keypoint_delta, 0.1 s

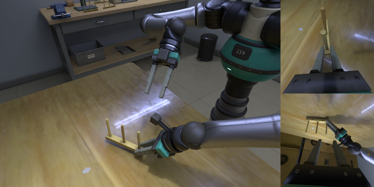R 35 342 444, -34 69 -64, 88 0 -48, 39. L -17 517 353, -63 71 32, 46 0 89, 19. Camera 551, -2 61 79, 100 3 0

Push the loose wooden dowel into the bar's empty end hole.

R504496506500502501500502501 L499517500492500482509500516
